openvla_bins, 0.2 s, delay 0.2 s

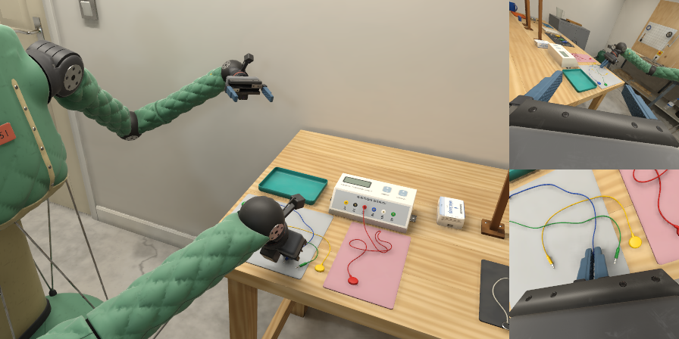R 77 190 1008, 31 46 83, 84 28 -47, 4. L -5 -227 1399, 34 55 -76, -93 5 -37, 110. Camera 693, 0 -86 -51

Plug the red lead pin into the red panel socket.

128 128 128 128 128 128 1 128 128 128 128 128 128 255
